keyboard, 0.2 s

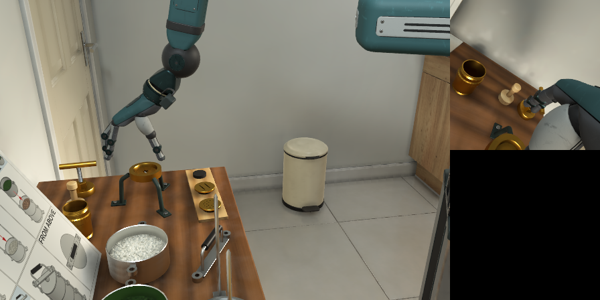R -208 392 854, -1 100 -1, -99 0 15, 96, tips 15 -12 123, 24 105 125, 6 106 125. Base. Camera 1371, -1 41 91, 100 3 0

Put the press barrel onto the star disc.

> a5 r6 s6 k1 e1 j1 x20 thumb 0 17 0 index 0 -13 0 middle 1 -12 0
